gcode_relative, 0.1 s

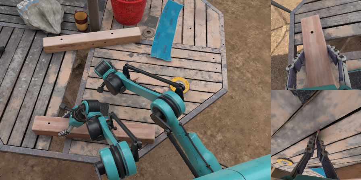R 714 -222 21, -1 -34 -94, 100 -4 0, 6. L 680 129 57, 38 43 -82, 75 -67 0, 74. Camera 77 251 1307, 38 -36 -85, -62 -79 5

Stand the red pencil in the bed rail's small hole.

T1 G91 G1 X2.0 Y5.8 Z15.0 A2.5 B0.1 C0.0 S0.2
T2 G91 G1 X0.0 Y0.0 Z0.0 A0.0 B0.0 C0.0 S59.7
